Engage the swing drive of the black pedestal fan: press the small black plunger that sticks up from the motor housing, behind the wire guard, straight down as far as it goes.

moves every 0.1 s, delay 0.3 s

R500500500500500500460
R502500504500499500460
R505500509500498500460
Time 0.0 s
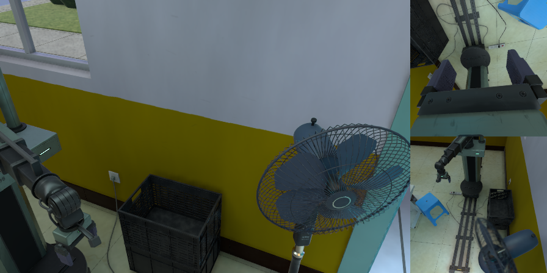C532 R410700404500600500460500408094e391651420

R509500517499497499460
R513500526499496498460
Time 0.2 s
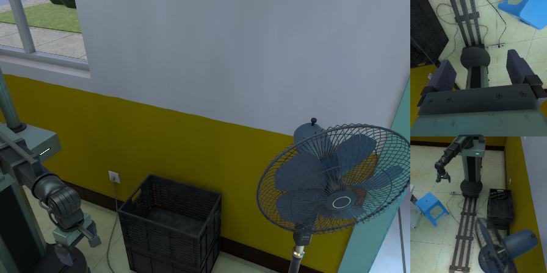C532 R410700405500600500461500408091e391651420

R518500535499494498460
R521500541499493498460
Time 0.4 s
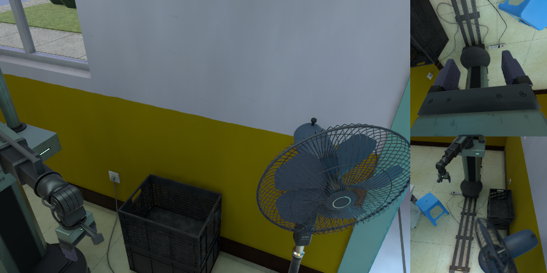C532 R412700408501600499463500407062e392651424

R523500544499493498466
R523500545499492497500
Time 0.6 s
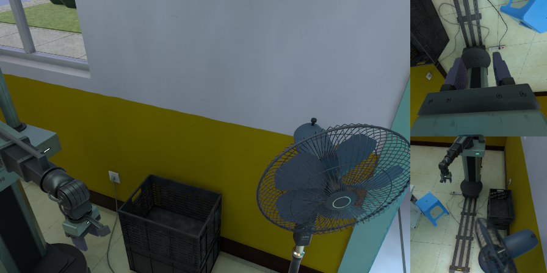C532 R416700416502600498467499406034e394651431

R523500545499492497500
R524500545499492497500
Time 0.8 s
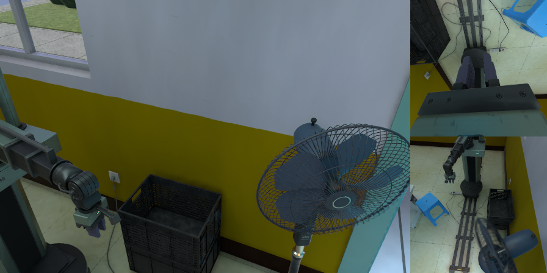C532 R421700426503600497472499404005e397651439

R524500545500491497500
R524500546500491497500
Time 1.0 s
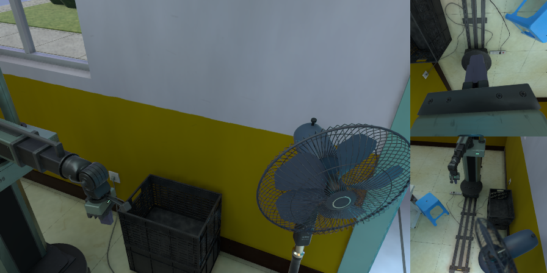C532 R426700436506600497478498402000e400651448

R524499547500492497500
R524499547500492497500
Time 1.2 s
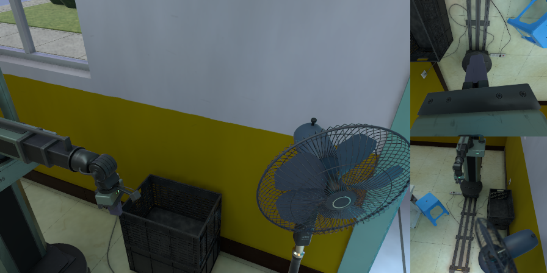C532 R431700446508600497485498401000e404651456

R524499547500492497500
R524499547500492497500
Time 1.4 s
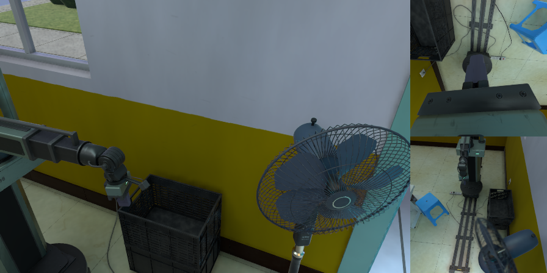C532 R436700456510599497491498400000e407651465

R524499548500492497500
R524499548501493497500
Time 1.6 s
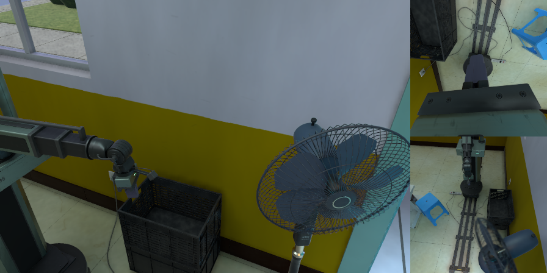C532 R441700467513599497497497400000e410651473

R525499548501493497500
R525499548501492497500
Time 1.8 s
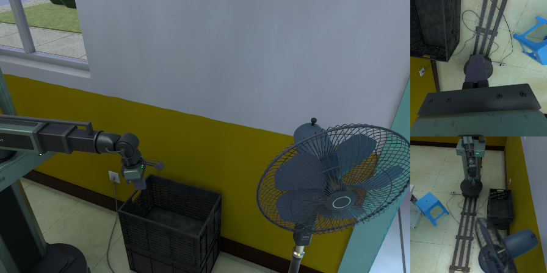C532 R446699478515599497503497400000e414651482

R524499549501493497500
R523499549501494497500
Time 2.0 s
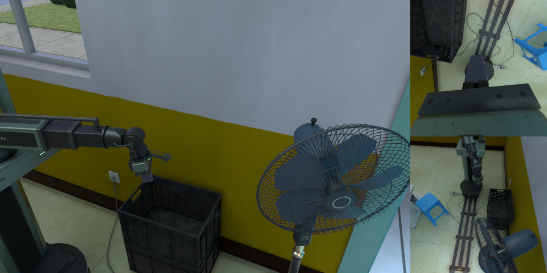C532 R451699488517599499508497400000e418651490

R524499550501493497500
R524499550501493497500
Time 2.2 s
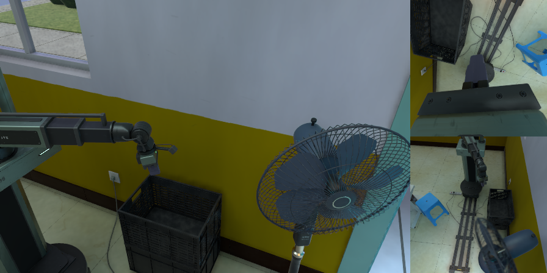C532 R456699499519598500514497401000e422651499

R524499550502494497500
R523499549502495497500
